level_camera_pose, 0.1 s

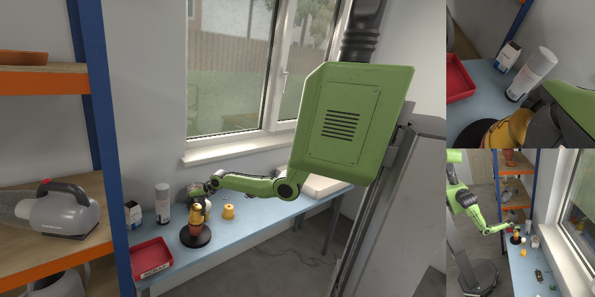R -81 656 860, 0 100 0, -87 0 50, 51, tips 16 14 124, 21 80 125, 4 80 125, -13 74 121. Base. Camera 812, 3 36 93, 100 -7 0
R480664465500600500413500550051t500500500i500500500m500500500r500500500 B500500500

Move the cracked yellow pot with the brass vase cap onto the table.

R480660465500600500413500550036t501514498i500490499m500493499r500498500
